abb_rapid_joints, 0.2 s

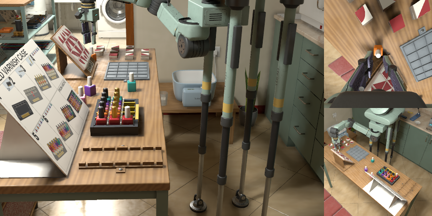R joints 82 108 -74 92 -70 104 -33, 647 -275 108, 0 0 -100, -74 68 0, 27. Torso joints 573. Base. Camera 737 1594 562, -21 -89 -40, -97 23 1
MoveAbsJ [82.4,108.2,-74.2,92.2,-70.5,104.3,-32.6], vmax, fine, tool0;
g_MoveTo 27.1;
Set_torso [573.4];
Set_base [0.0,0.0,0.0];

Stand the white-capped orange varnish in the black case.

MoveAbsJ [82.7,107.5,-74.7,93.1,-71.0,103.6,-32.4], vmax, fine, tool0;
